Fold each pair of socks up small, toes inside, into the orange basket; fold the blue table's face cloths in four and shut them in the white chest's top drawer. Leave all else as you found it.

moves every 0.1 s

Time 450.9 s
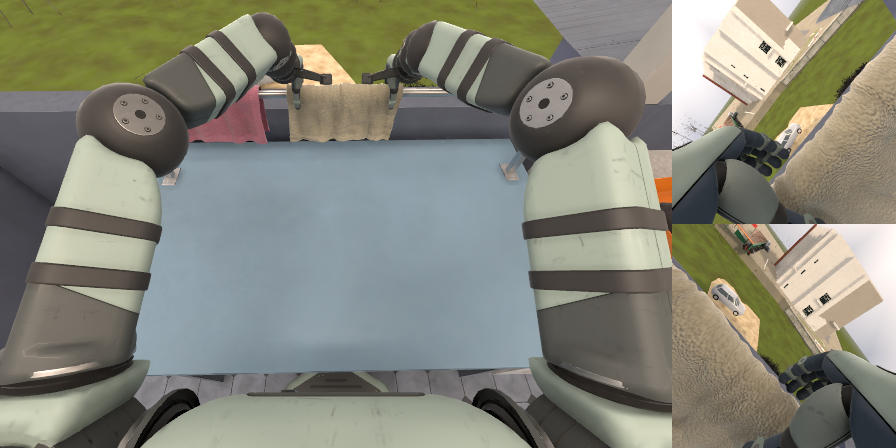C558 R529596406500598522500478598060t513503604i518575605m503575605r489576602e548538304 L474596407500598522500522402062t513499605i518424606m504424605r490424602e446546308 E500557

Rt500505500i500494500m500495500r500495500 Lt500496500i500504500m500505500r500505500
Rt500505500i500495500m500495500r500495500 Lt500496500i500504500m500505500r500505500
Rt500505500i500495500m500495500r500495500 Lt500496500i500504500m500505500r500505500
Rt500504500i500495500m500495500r500495500 Lt500496500i500504500m500505500r500505500
Rt500504500i500495500m500495500r500495500 Lt500496500i500504500m500505500r500505500
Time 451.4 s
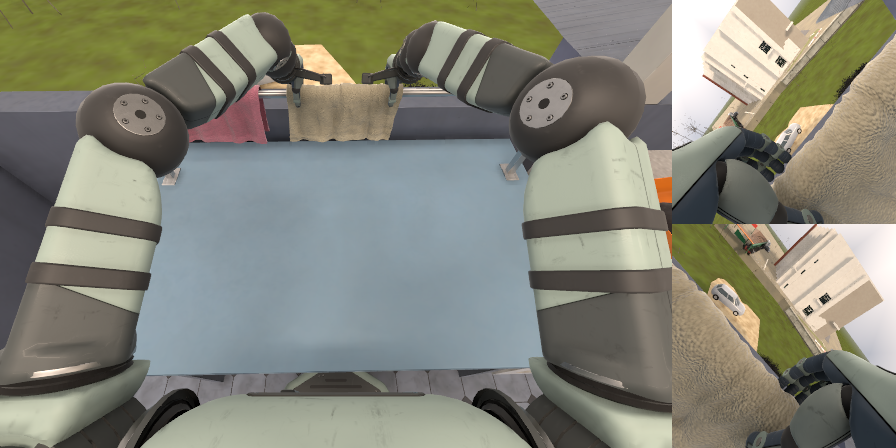C558 R529596406500598522500478598045t513510604i518567605m503568605r489569602e548538304 L474596407500598522500522402050t513493605i517430606m504431606r490431602e446546308 E500557

Rt500504500i500495500m500495500r500495500 Lt500496500i500504500m500505500r500505500
Rt500504500i500495500m500495500r500495500 Lt500496500i500505500m500505500r500505500
Rt500504500i500495500m500495500r500495500 Lt500496500i500505500m500506500r500505500
Rt500504500i500495500m500495500r500495500 Lt500496500i500505500m500506500r500505500
Rt500504500i500495500m500495500r500495500 Lt500495500i500506500m500506500r500505500
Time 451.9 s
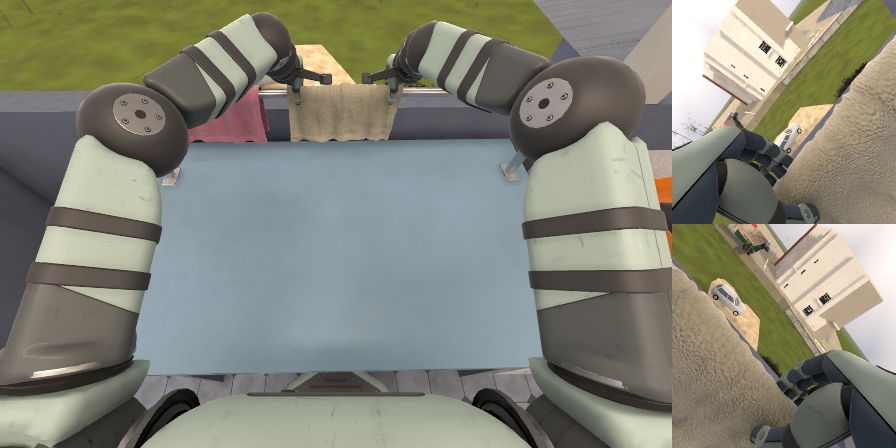C558 R529596406500598522500478598032t513515605i518559605m503560605r489561602e548538304 L474596407500598522500522402036t513487605i517437606m504440606r490439602e446546308 E500557

Rt500504500i500495500m500495500r500495500 Lt500495500i500506500m500506500r500505500
Rt500505500i500495500m500495500r500495500 Lt500495500i500506500m500506500r500505500
Rt500505500i500495500m500495500r500495500 Lt500495500i500506500m500506500r500505500
Rt500505500i500494500m500494500r500494500 Lt500494500i500506500m500506500r500505500
Rt500506500i500493500m500494500r500494499 Lt500493500i500506500m500506500r500505500
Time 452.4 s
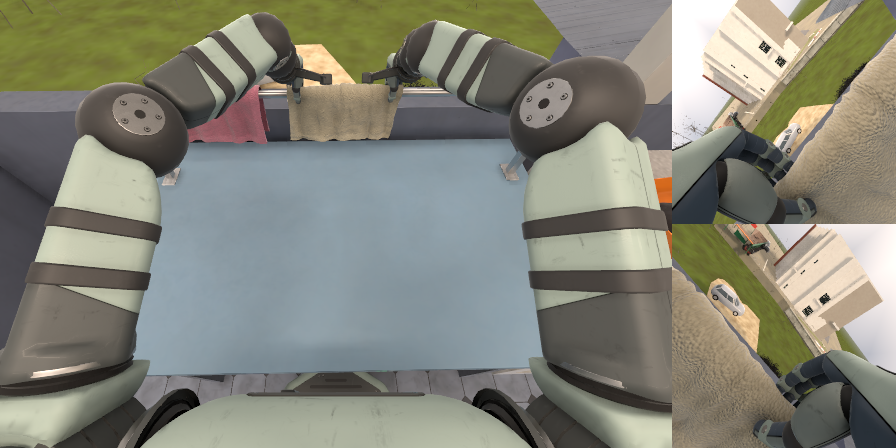C558 R529595407500598522500478598023t513520605i518555606m503556606r489556603e548538304 L474596407500598522500522402023t513483605i517446606m504448606r490447602e446546308 E500557

R500500497t500507499i500492499m500493499r500493499 Lt500495499i500506499m500507499r500506500
Rt500504499i500495498m500496498r500497499 Lt500497499i500507499m500508498r500506500
Rt500511498i499491498m500494498r501497499 Li500507499m500503498r500507499
Rt501516496i499489496m500493497r501496499 Lr500508499
Rt501519495i499488496 Lt500493499i500503499m500503498r500506499
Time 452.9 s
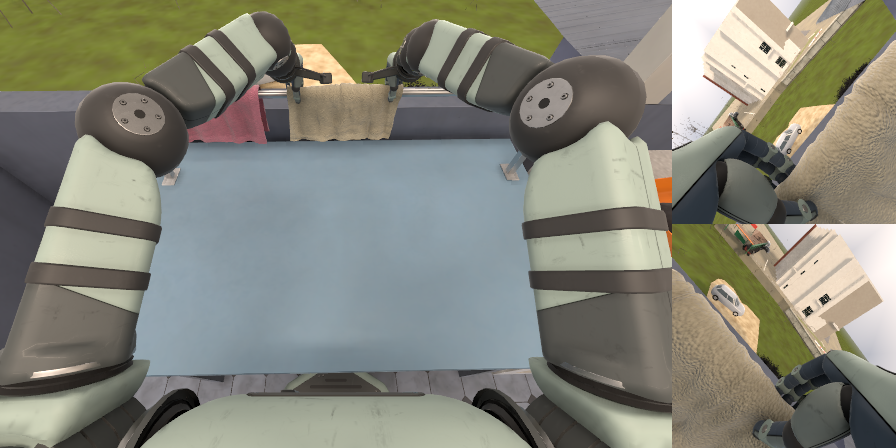C558 R528595406500598522500478598022t512519605i518553606m503554606r489554603e548538304 L474596407500597522500522403022t513485605i518450606m503450606r489451604e446546307 E500557

Lt501488498i500505498m500505498r501504498
Lt501483497i499508497m500506498r501506497
Lt501481496i499509497m500507498
Lr501505498
hold
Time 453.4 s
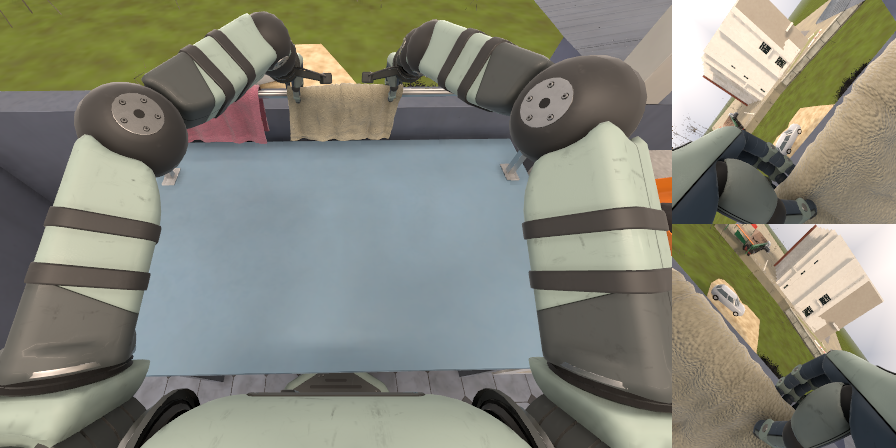C558 R528595406501598522500478598021t512520605i518553606m503554606r490554603e548538304 L474596407500598522500522402020t513484605i517451606m503451606r489451604e446546307 E500557

Li500510497
Lm501507497
R500500496500500501500 Lt501481496
hold
hold
Lm500508497
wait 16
R500499496 L500499495
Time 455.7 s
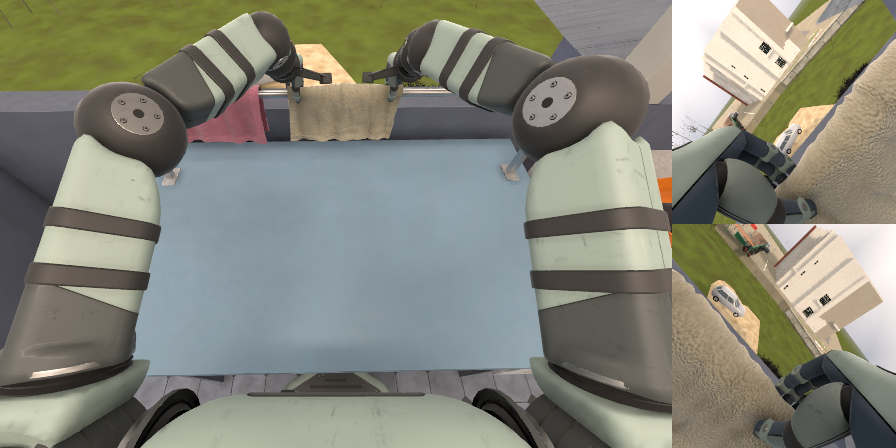C558 R528595406500598522500478598021t512520605i518553606m503554606r490554603e548538304 L474596407500598522500522402020t513483605i518451606m503451606r489451604e446546307 E500557

R500498495 L500498495
R500497495 L500497495
hold
R500495495 L500495494i499510496
hold
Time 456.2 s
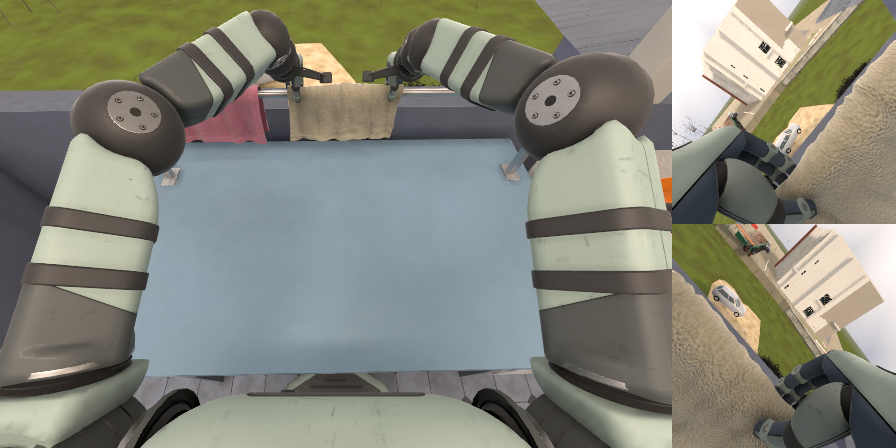C558 R528595406500598521500479598021t512520605i518553606m503554606r490554603e549537303 L474596406500598522500522402020t513483605i518451606m503451607r489451604e446545306 E500557

R500494495 L499494494
hold
R500494494 L500494494
Rr500496499 L500495495
R500501497
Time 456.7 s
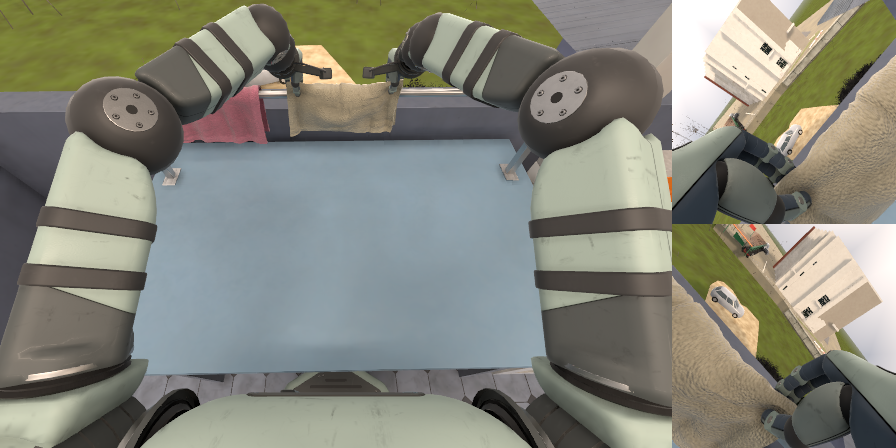C558 R528592406500597523500477597007t513530603i517548605m503551605r490550602e549536304 L474593407500597523500523403007t513473604i518454605m503453606r490455602e446544308 E500557

R500504500t501507498i500493498r500498499 L499504499
R500503500 Li499507498
L500504498
R500502498m500496499 L500503498t501490497m500505498
Ri499493498 Li500507497m501506498
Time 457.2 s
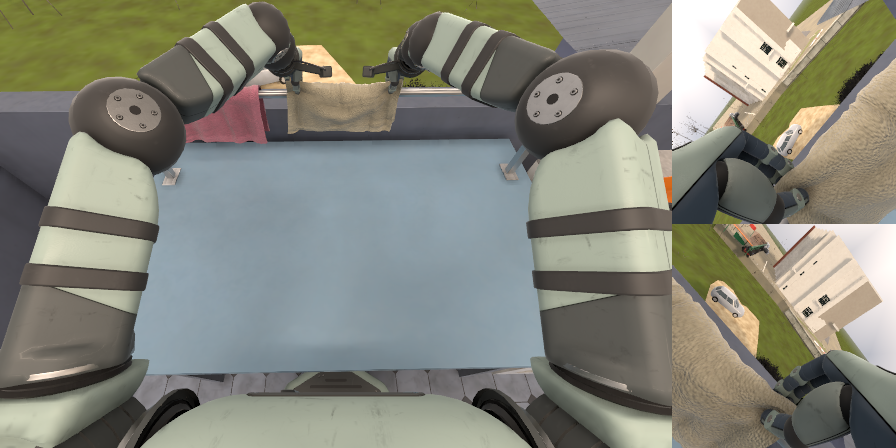C558 R528592406500597522500478597006t513530603i518547605m503550605r490549602e548537304 L474592407500597523500523403005t512473604i517455605m503455605r490456602e446544308 E500557

R500501498t501508498 L499503497
L499502497
R500500498i500493498m501496499 Lt501490497i500507498m500505498
Rt501509497i500492498 L500502497
R501499497t501510497i500492497m500496499 L500501497i499507498
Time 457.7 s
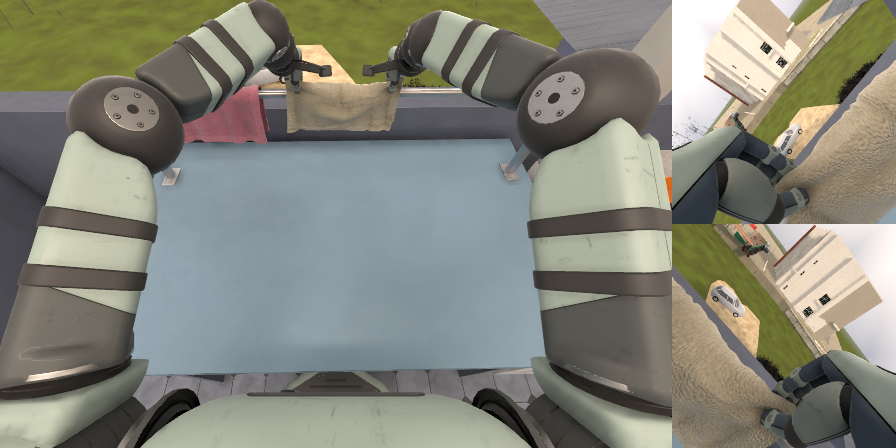C558 R528592406500598522500478598006t513530604i518547606m504549605r490549601e548536304 L474592406500597523500523403004t513473604i518456605m504456605r490456602e446544307 E500557

Rm500495499 L500501497t501489497i499507497m500505498
R500499497i499492497 L500501496
L500500496i499508498
R500499498t501510497m500495498
R500498498i500491497 L500500497t501488497m500505499
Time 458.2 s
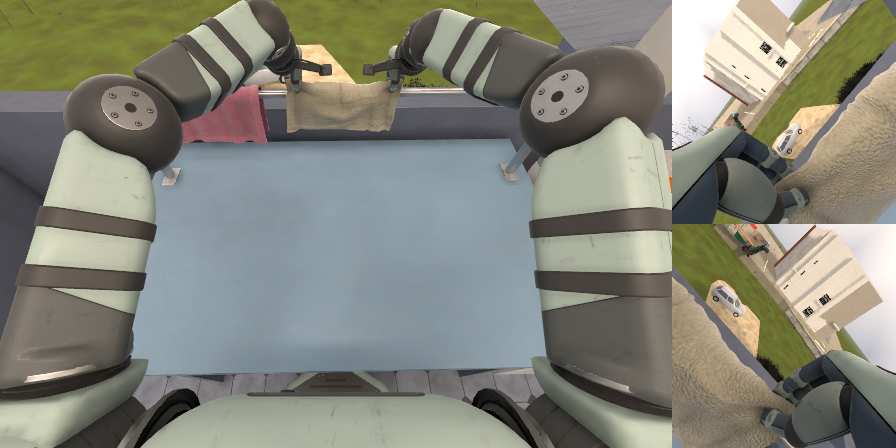C558 R528591406500598522500478598005t513530604i517547605m503548606r490549601e549536303 L474592406500597522500522403003t512473604i517457606m503458604r490456602e446543307 E500557

L500500497i500508497
R500498497t501511497 L500500497i500509497
R500498497 L500499497t502486496m501505498
R500498498t501511496m501495498
R500498498t501511496i499491497 L499499497t501485495i499509496m501505498
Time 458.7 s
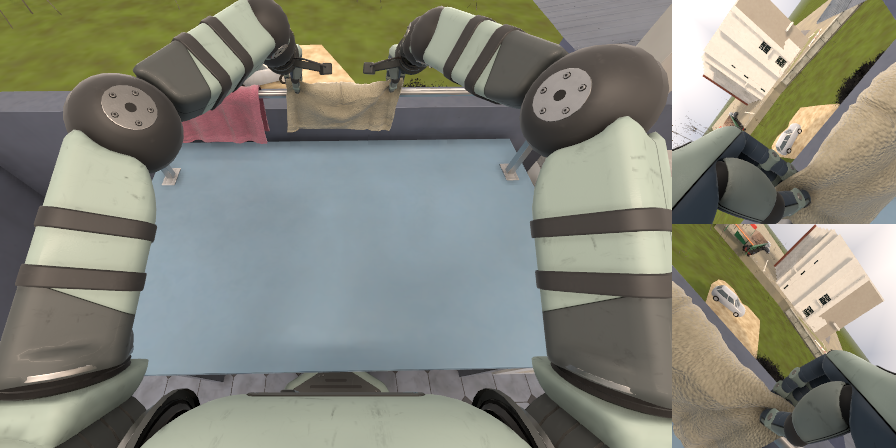C558 R528590405500598522500478598004t513530604i519547606m503546605r490549601e549535303 L474591406500598522500522402003t513474605i518458605m504459605r490456602e446543307 E500557

R500498498
R500497498 L499498498
R500496498 L500497497
R500496498 L500496497
R500496498 L500496497
